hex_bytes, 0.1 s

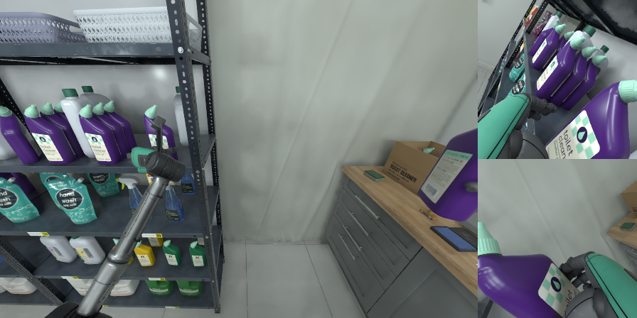R 396 151 235, -79 25 56, 58 0 81, 78, tips 15 1 125, 21 94 126, 3 94 126, -13 92 121, -27 91 108. L -281 223 498, -7 27 96, 100 0 7, 96, tips 16 17 120, 21 -106 124, 4 -110 123, -12 -109 119, -28 -108 100. Base. Camera 299, 0 46 89, 100 0 0

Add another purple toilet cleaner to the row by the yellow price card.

8008008008008008005708008008008008008008008008008008008008008008007F17DE7C27BA80081300080C7FE804800800800800800800800800800800800800800800800
